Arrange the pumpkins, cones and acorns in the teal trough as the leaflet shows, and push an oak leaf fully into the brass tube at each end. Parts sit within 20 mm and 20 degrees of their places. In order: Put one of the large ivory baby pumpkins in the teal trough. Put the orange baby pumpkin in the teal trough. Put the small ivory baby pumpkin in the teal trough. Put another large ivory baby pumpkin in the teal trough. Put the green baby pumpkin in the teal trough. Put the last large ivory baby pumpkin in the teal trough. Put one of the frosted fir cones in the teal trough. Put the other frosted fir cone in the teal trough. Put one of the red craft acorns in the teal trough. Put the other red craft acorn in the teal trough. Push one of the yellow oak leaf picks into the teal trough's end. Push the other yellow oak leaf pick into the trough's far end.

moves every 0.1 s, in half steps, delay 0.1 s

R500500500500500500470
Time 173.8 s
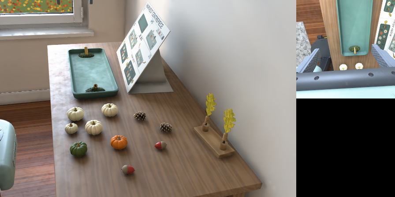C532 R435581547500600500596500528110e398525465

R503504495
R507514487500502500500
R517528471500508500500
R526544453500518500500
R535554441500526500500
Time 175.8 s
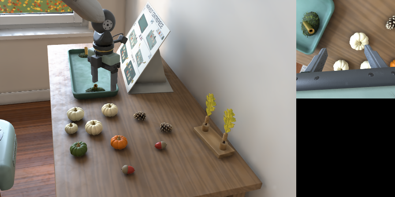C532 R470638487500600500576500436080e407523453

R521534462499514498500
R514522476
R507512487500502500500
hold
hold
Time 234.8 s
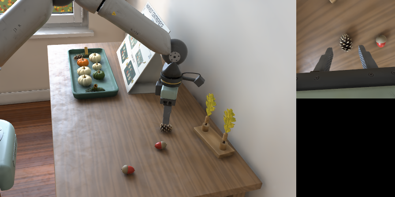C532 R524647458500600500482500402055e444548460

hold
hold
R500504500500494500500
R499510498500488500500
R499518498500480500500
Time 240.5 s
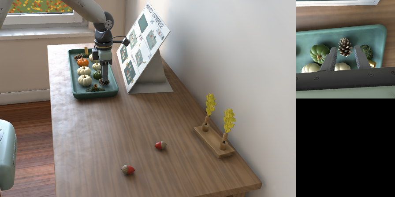C532 R465648527500600500525500403038e407538481

R543464426498504501509
R551480410498506501500
R551492407500506500500
R554496405500506500500
R556500406500508500500
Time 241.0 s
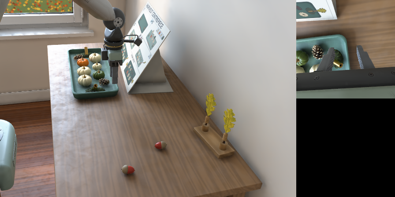C532 R477640505500600500521500402047e410532470

R554500408500506500500
R554500405500506500500
R554500405500506500500
R554500405500506500500
R553500406500506500500
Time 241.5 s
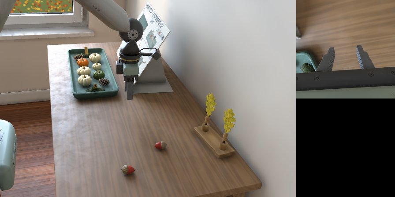C532 R493640479500600501515501401047e419531462

R554500405499508498500
R556500406499508498500
R556502406498506501500
R553506406498506501500
R553510409500506500500
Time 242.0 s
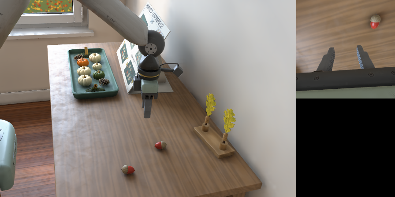C532 R508641452499600500509500400047e430534455

R544518421502506499500
R537528437
R523530461499502498500
R510526484
R502512496
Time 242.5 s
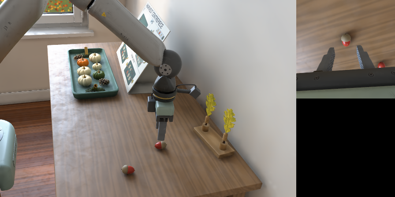C532 R518647435500600500505500400047e441541449

hold
hold
hold
R500514500
R500530500500502500500
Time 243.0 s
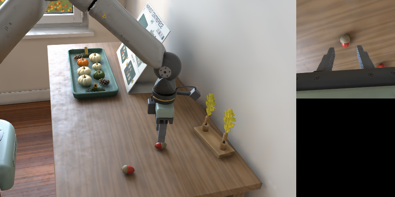C532 R518648435500600500505500400047e442541449

R500542500
R500544500500502500489
R500536500
R500522500500500500479
R500512500
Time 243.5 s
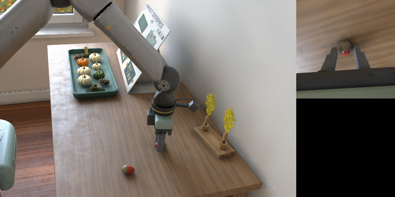C532 R518658435500600500503500400024e446546449

hold
hold
R498508501500500500493
R498502501500500500504
R498492501
R500468500
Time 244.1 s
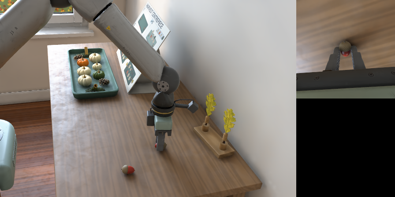C532 R518658435501600500504500400024e446546449

R502446499
R500444500
R498454501
R500474500
R500492500
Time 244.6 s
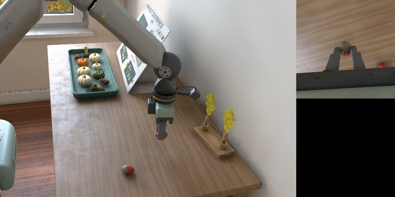C532 R518647435500600500504500400024e441541449

hold
hold
R497488505
R488478517
R470474542500498500500
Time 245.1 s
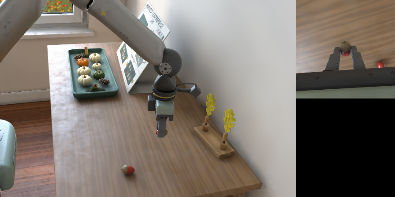C532 R517645435500600500504500400024e440540449

R455478565
R443484579500496500500
R438494583498494501500
R438498586
R439500587501496502500
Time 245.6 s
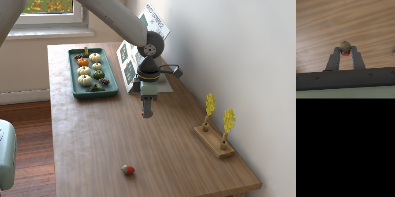C532 R505640453500600500507500400024e428533454

R438500586501494502500
R438500586500494500500
R437500587500494500500
R439500587
R439500587501496502500
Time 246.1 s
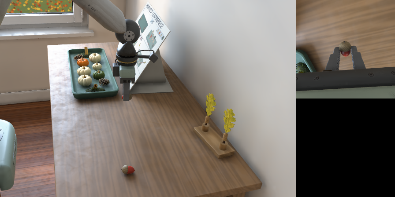C532 R487640477500600500512500401024e415529460

R437500587501494502500
R438500586500494500500
R439500587500496500500
R439500587500496500500
R438500586500494500500
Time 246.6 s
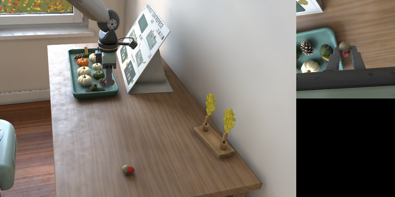C532 R470640502500600500516500401024e406528466

R437500587501494502500
R437500587501496502500
R438500586500496500500
R438500586502494499500
R439502587
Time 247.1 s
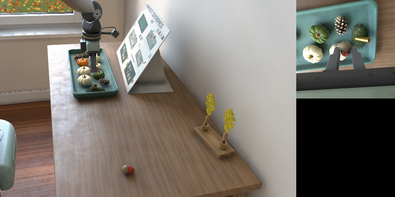C532 R452640526500600499520500402024e399530474

R439502587500496500500
R438506586500494500500
R441514583
R450530571501498502500
R461546554501498502500
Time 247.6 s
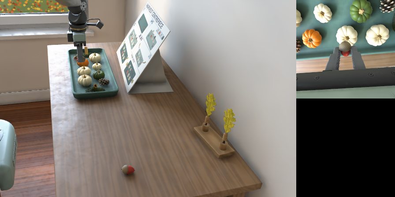C532 R435641550500600500525500403024e392537485

R478556530
R492558509
R500544500
R502528499
R502514499
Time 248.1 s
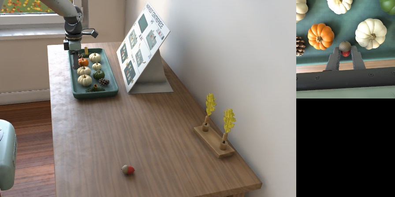C532 R430655558499600500525500403024e392545494

R500508500499500498510
R500508500499500498506
hold
hold
hold
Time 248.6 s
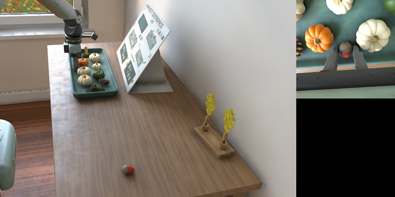C532 R430657558500600500525500403030e391546495

hold
R502484499
R502468499
R503448495
R508434481
R519442454
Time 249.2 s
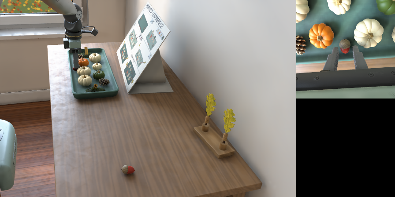C532 R430650557500600500525500403030e391543492

R531462427500502500518
R539480412
R542490405498502501500
R542496402498502501500
R543498401500504500500
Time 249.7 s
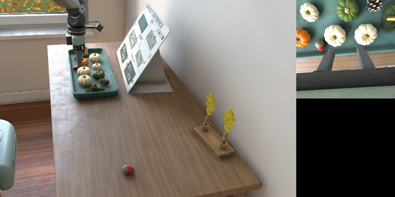C532 R439641537500600500524500403048e393532478

R542500402
R540500403498502501500
R542500402498502501500
R543500404500504500500
R542500402
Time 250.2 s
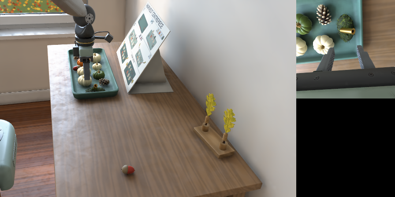C532 R451640510500600500522500402048e397525464

R542500402497502500500
R543500404497502500500
R543500404500504500500
R542500402
R542500402
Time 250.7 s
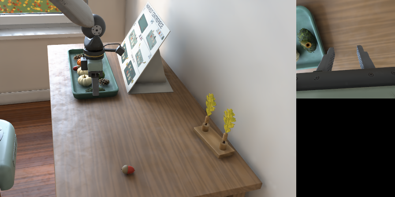C532 R463640482500600500519500402048e401522454

R540500403499502498500
R542500402499504498500
R543500404500504500500
R545500402498504501500
R542500402
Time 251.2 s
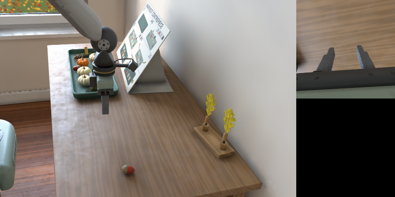C532 R474640455500600501516501401048e407521447

R540500403500502500500
R543500404499504498500
R543502404
R543504404500502500500
R540510406
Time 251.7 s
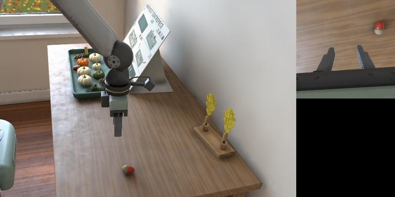C532 R486641428500600500514500401048e418524443

R534520418499502498500
R528528436
R515528462
R507524484
R502514496
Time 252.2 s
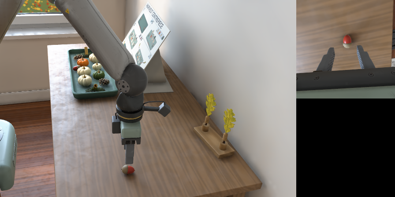C532 R495646408500600500512500401048e431530438

hold
hold
hold
R500514500500504500500
R500528500500506500500
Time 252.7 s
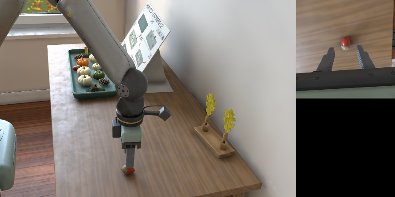C532 R495648407500600500512500401048e432531438

R502540499500506500500
R499544498500504500489
R499536498
R500522500500500500474
R500512500
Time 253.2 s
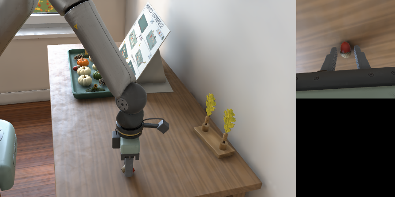C532 R495658407500600500508500400037e438535438

hold
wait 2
R501502502
R500492500
R500468500
R500446500
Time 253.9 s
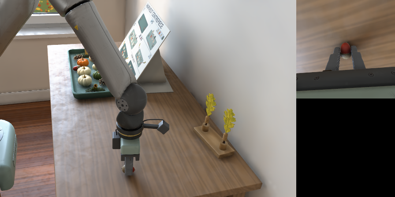C532 R495657407500600500508500400024e438535438

R501444502
R500454500
R500474500
hold
hold
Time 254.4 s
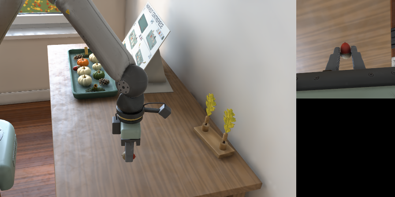C532 R495646408500600500508500400024e431530438

hold
R498488507
R495476519
R489474550
R483480578500498500500
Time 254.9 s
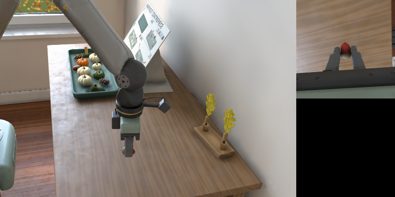C532 R494642411500600500508500400024e429529439

R477486596500496500500
R476492601501496502500
R476498604501496502500
R476500604500496500500
R476502604500496500500
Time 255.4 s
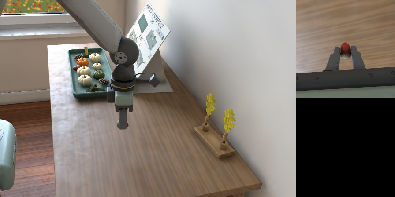C532 R488640438500600500512500401024e418525446

R477500606500496500500
R477500606501496502500
R476500604501496502500
R478500603500496500500
R475500603502496499500
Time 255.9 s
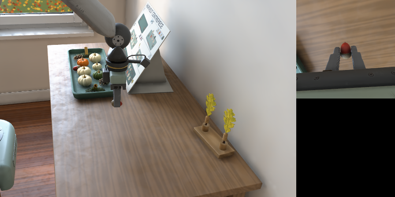C532 R481640467500600500515500401024e412525455

R476500604502496499500
R476500604500496500500
R476500604500496500500
R476500604501496502500
R478500603501496502500
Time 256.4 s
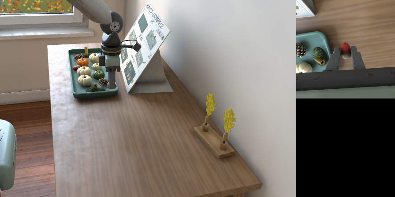C532 R474640496500600499519499402024e408528465

R478502603502496499500
R476500604502496499500
R476500604500496500500
R476502604500496500500
R476502604500496500500
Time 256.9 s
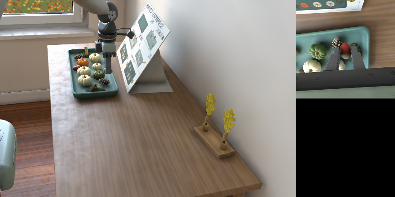C532 R468640526500600499523499403024e405535478

R478506603502496499500
R478514600503496500500
R479530586
R486546565
R493556536
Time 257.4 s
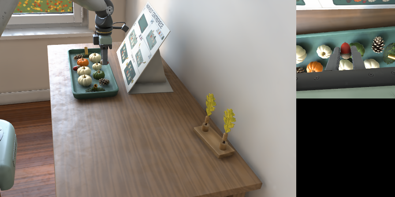C532 R462645552500600500526500403024e405546491

R497558513
R500546500
R500528497
R502512499
R500508500499500498510
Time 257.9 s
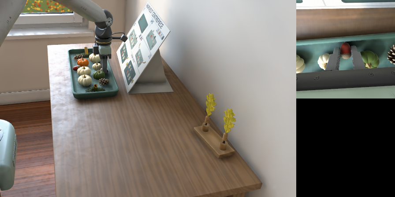C532 R461656555500600501525501403024e407553497

R500508500499500498506
hold
hold
hold
hold
R502486499
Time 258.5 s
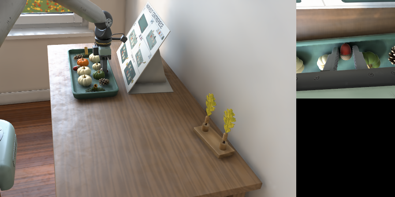C532 R461657555500600500525500403030e407554498

R502468499
R500444497
R507432492
R525438470502498496500
R541456446502498490508
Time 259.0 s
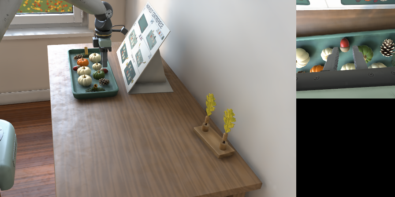C532 R462646554501600500526500403030e405549494

R555474428503498487500
R564486420503496485500
R566492416503496482500
R566496416505496481500
R566498416506496482500
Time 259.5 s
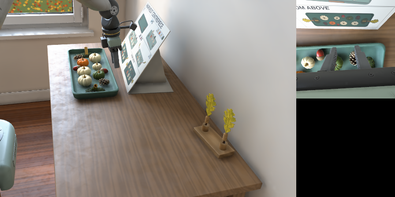C532 R477639535514599504528500404038e406539483

R566498416506496482500
R564496417506496482500
R564496417505496483500
R567496418505496483500
R567496418506498482500
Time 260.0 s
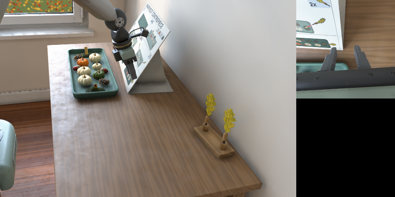C532 R495638511530595511532500405038e411532471

R564498417506498482500
R564496417506496482500
R566496416506496482500
R564496417506496482500
R564494420506496482500
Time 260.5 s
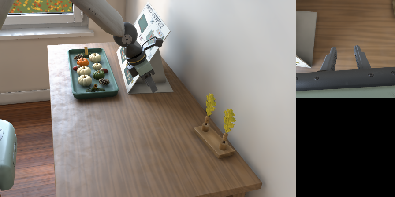C532 R514637488545588517536500407038e420529457

R563496421507496484500
R559498424507496484500
R558496425506496485500
R562496427506498485500
R570500428507498484500
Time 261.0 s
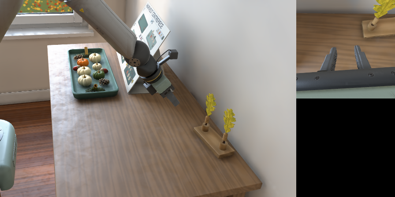C532 R531636466557579524539500408038e432531432

R575504440507496487500
R571510458505498491500
R555514482
R535512495
R517506502
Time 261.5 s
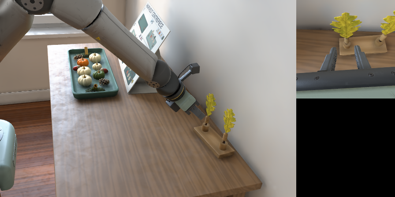C532 R550638453564571529541500409038e444540413

hold
R501502502
hold
R500500500
R505506503
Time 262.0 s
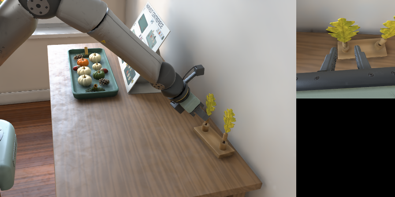C532 R552639453564571529541500409038e446542414

R513516510
R521524514
R525528516502502499488
R523526512
R515518509499500498483
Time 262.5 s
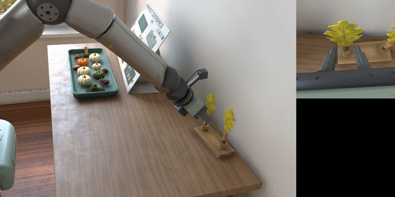C532 R556643456564571529540501409036e451546416

R510508502
R505506503500500500500
R503504500
hold
hold
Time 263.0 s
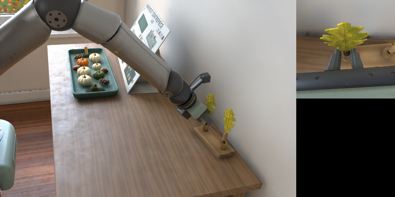C532 R559646457565571529540500409019e453549417

R501498502500500500488
hold
R500500500
hold
hold
